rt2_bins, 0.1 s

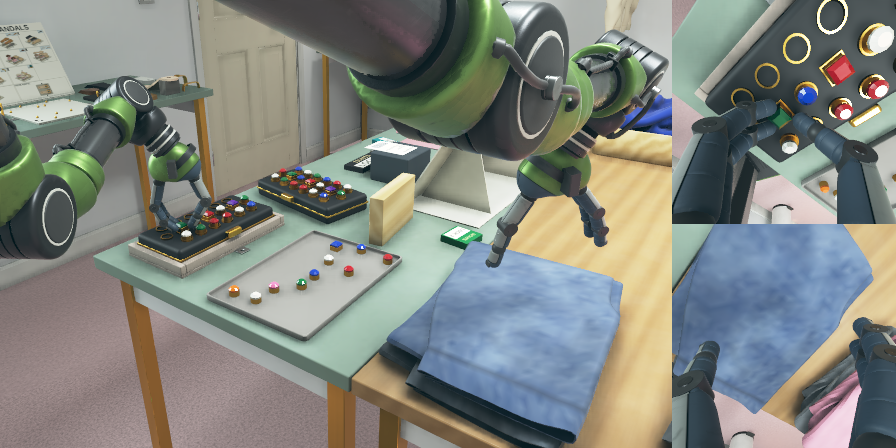R 722 -21 160, 18 6 -98, 91 -39 15, 126, tips 0 -75 146, 12 74 147, -12 74 147. L 417 540 66, 0 0 -100, 89 -46 0, 16, tips 0 18 145, 12 -16 146, -12 -15 146. Camera 108 -409 503, 52 74 -42, 82 -57 -1

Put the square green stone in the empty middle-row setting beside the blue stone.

0 128 128 128 128 128 128 0 128 128 128 128 128 128 128 128 128 124 130 134 131 133 128 214 128 128 128 128 128 128 128 128 128
